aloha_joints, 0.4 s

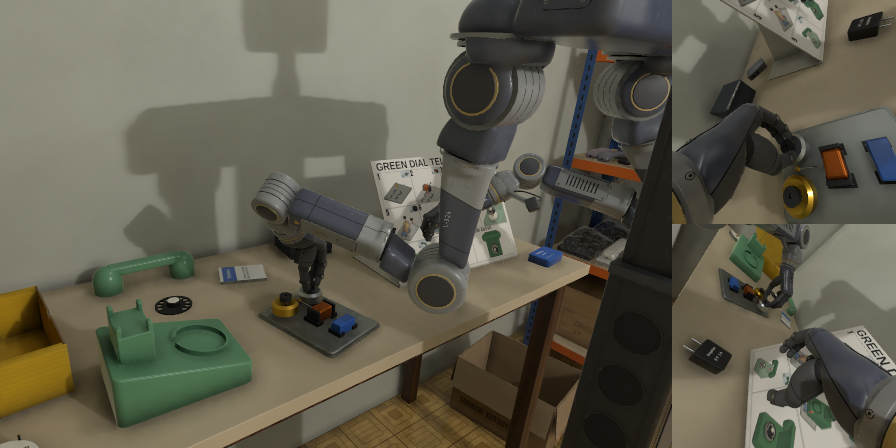R joints -51 -26 31 124 45 -53 -52, 330 -41 113, 30 20 -93, 36 88 30, 63, tips 14 7 125, 24 85 125, 6 86 126, -9 40 66, -21 39 59. L joints 9 12 27 94 33 -106 -86, 398 276 54, 0 0 -100, -50 86 0, 17, tips 17 -30 124, 23 -62 125, 6 -62 125, -10 -43 56, -22 -42 51. Torso joints 642. Base. Camera -301 748 489, 75 -57 -34, -59 -81 5
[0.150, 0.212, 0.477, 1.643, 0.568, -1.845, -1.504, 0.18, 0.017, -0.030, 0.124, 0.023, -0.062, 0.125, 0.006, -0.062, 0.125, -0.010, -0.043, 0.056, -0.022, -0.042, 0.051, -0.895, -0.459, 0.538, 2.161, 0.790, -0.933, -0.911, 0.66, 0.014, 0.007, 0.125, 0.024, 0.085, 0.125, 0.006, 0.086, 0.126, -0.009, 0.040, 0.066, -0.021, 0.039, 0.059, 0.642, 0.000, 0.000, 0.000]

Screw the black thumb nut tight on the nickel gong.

[0.121, 0.154, 0.487, 1.701, 0.577, -1.750, -1.365, 0.20, 0.017, -0.028, 0.124, 0.024, -0.064, 0.125, 0.006, -0.064, 0.125, -0.010, -0.042, 0.056, -0.021, -0.041, 0.051, -0.896, -0.458, 0.539, 2.160, 0.791, -0.934, -0.912, 0.66, 0.015, 0.007, 0.125, 0.024, 0.086, 0.125, 0.006, 0.086, 0.126, -0.010, 0.040, 0.066, -0.021, 0.040, 0.060, 0.642, 0.000, 0.000, 0.000]
